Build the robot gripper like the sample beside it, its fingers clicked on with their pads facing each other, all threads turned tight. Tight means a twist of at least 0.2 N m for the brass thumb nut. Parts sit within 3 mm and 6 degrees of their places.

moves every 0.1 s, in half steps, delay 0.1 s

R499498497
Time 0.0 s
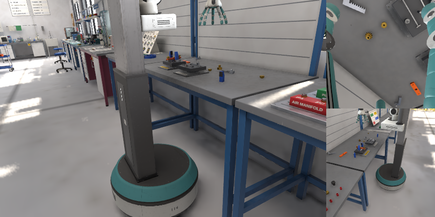C521 R580503641500600500457500590158t500410647i585472647m553573647r447573647l415472647e509380598

Ri502499499l498499499
Ri510497495l490497495
Ri519494489l481494489
Ri518494489l482494489
Ri516495489l484495489
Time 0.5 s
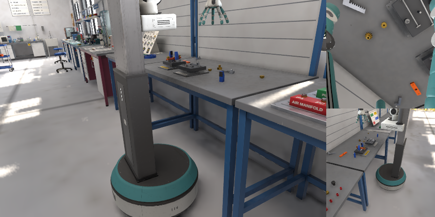C521 R580503641500600500457500590158t500410647i598468640m553573647r447573647l402468640e510380599

Ri512496491l488496491
hold
hold
Rt500496498i502500498m499499500r501499500l498500498
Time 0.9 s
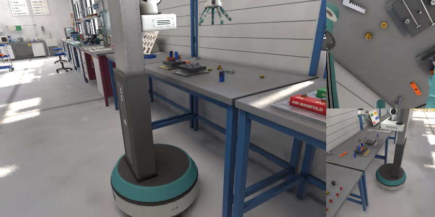C521 R580503641500600500457500590158t500410647i613463629m553573647r447573647l387463629e510380599

Rt500505500i502499497m495494502r505494502l502501501
Rt500515504m485480506r515480506l514505511
Rt500539508i499500500m485480505r515480505l518506513
Rt500539506m486479504r514479504l521507513
Rt500539501m486479501r514479501l522507511
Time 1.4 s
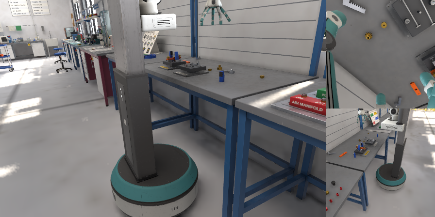C521 R580503641500600500457500590128t500426651i613463628m541558651r459558651l397467637e510380599

Rt500525497m486480499r514480499l523507509
Rt500517495m485480497r515480497l523507507
Rt500512495m488484496r512484496l523507505
Rt500507496m491487495r509488495l518506502
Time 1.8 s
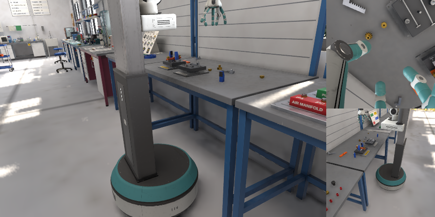C521 R580503641500600500457500590063t500466650i612463629m525534652r475534652l424475650e510380599

Rl514505500
Rr503496498l510503499
Rm499499499l509503498
Rl509503498
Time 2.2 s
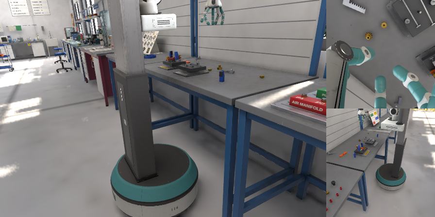C521 R580503641500600500457500590038t500473647i612463629m516522647r484522647l444482651e510380599

Rl508503497
R498498495l508502497
R499496493
Rl503501499
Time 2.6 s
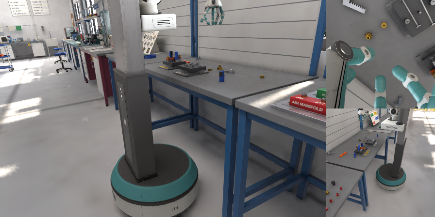C521 R580503641500600500457500590037t500474646i612463629m516521646r484521647l454485648e509380598

hold
hold
B500502500
B500508500
B499517500
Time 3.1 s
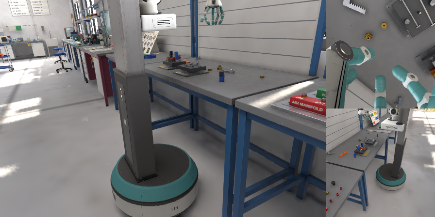C521 R580503640500600500457500590037t500474646i612463629m516521646r484521647l457486647e509380598

B499527500
B498536500
B498544500
B498549500
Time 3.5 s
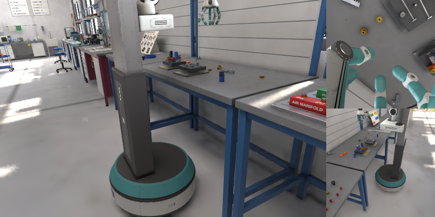C521 R575503649500600500457500590037t500474646i612463629m516521646r484521647l457486647e504379608

B498554500
B498558501
B498561501
B498561500
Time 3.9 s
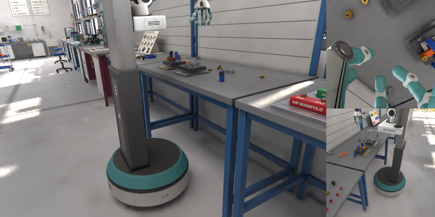C521 R564503670500600500457500590037t500474646i612463629m516521646r484521647l457486647e494380628

B497561500
B497559500
B498555500
B498550500
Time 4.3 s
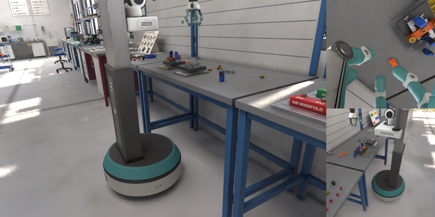C521 R552503694500600500457500590037t500474646i612463629m516521646r484521647l457486647e481379651

B498544500
B498538500
B499530500
B499521500
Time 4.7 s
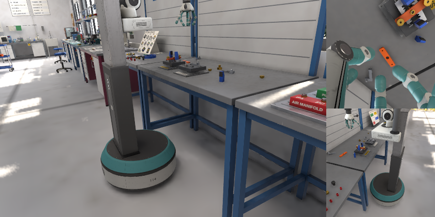C521 R543503711500600500457500590037t500474646i612463629m516521646r484521647l457486647e473379668

B500511500
hold
hold
hold
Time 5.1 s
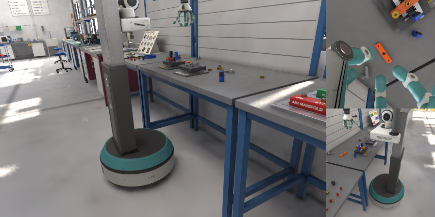C521 R540503716500600500457500590037t500474646i612463629m516521646r484521647l457486647e470379674

hold
hold
hold
hold
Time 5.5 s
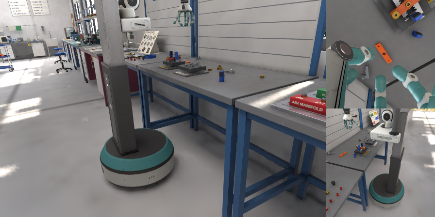C521 R540503716500600500457500590037t500474646i612463629m516521646r484521647l457486647e470379674

hold
hold
R499506497e500508500
R499520497e500522500
R499534497e500536500
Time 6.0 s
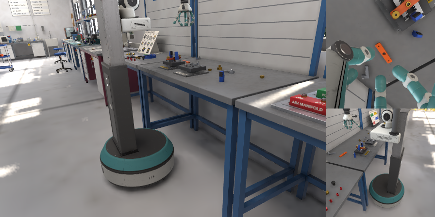C521 R540503716500600500457500590037t500474646i612463629m516521646r484521647l457486647e470380674

R499546497e502544501
R499552497e506546502
R497546497e502544501
R499540497e500542500
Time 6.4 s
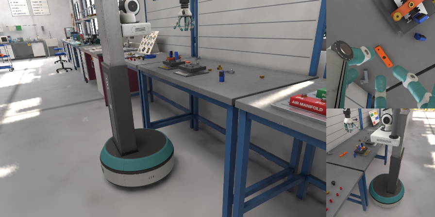C521 R540513716500600500457500590037t500474646i612463629m516521646r484521647l457486647e471389674

R499538497e500542500
R499540497e500542500
R500540496e500542500
R500534496e496540499
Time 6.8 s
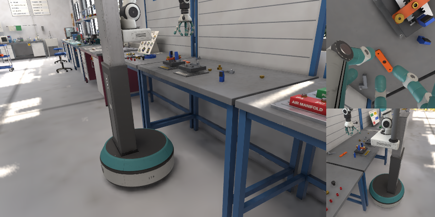C521 R540522716500600500457500590037t500474646i612463629m516521646r484521647l457486647e471398674

R499522497e493534495
hold
hold
hold
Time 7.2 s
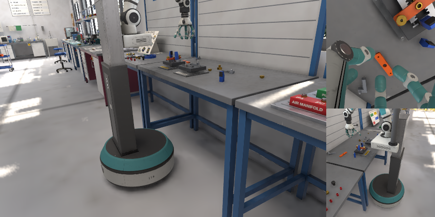C521 R540528716500600500457500590037t500474646i612463629m516521646r484521647l457486647e470405674

hold
hold
R508512518500492500500
R519528544500484500500
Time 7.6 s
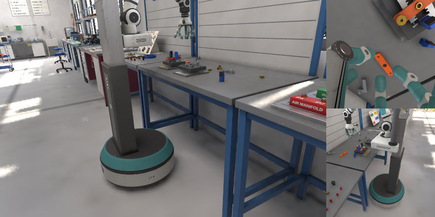C521 R540528716500600500457500590037t500474646i612463629m516521646r484521647l457486647e470404674

R531544568500478500500
R536550581500474500500
R537552586500472500500
R537552586503472499500
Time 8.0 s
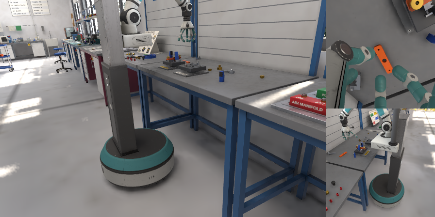C521 R546536730499600499444500583037t500473646i612463629m516521646r484521647l457486647e480411684

R537552584503472499500
R539554585503472499500
R538554587503470499500
R538552587503470499500
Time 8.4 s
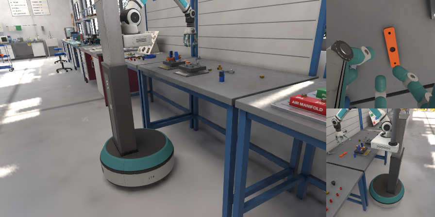C521 R554548749499600499428500569037t500473646i612463629m516521646r484521647l457486647e491425697

R538552587503472499500
R538552587501472498500
R538552587501472498500
R537550584503472499500
